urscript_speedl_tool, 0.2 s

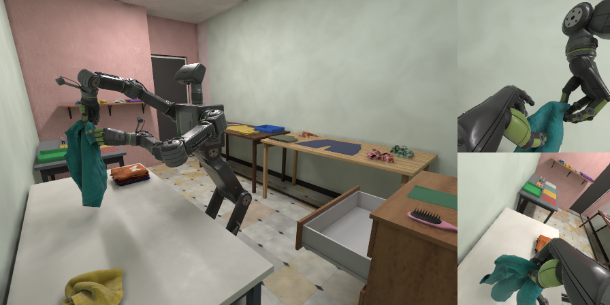R -675 143 1039, -12 98 -19, -47 11 88, 0, tips 13 39 124, 22 51 126, 2 50 126, -12 47 121, -28 49 110. L -616 185 1002, -98 8 17, 19 41 89, 39, tips 15 -10 124, 15 -84 126, 6 -44 74, -10 -40 66, -22 -39 60. Base. Camera 1370, -1 27 96, 100 2 0

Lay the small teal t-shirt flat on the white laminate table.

speedl(in_tool([0.000, 0.000, 0.000, 0.00, 0.00, 0.00]), a=5) # right
rq_move(255) # right
set_thumb([0.000, 0.000, 0.000]) # right
set_index([0.000, 0.000, 0.000]) # right
set_middle([0.000, 0.000, 0.000]) # right
set_ring([0.000, 0.000, 0.000]) # right
set_little([0.000, 0.000, 0.000]) # right
speedl(in_tool([-0.005, 0.004, -0.001, 0.00, 0.00, 0.00]), a=5) # left
rq_move(150) # left
set_thumb([0.000, 0.000, 0.000]) # left
set_index([0.000, 0.000, 0.000]) # left
set_middle([0.000, 0.000, 0.000]) # left
set_ring([0.000, 0.000, 0.000]) # left
set_little([0.000, 0.000, 0.000]) # left
set_base([0.000, 0.000, 0.00])
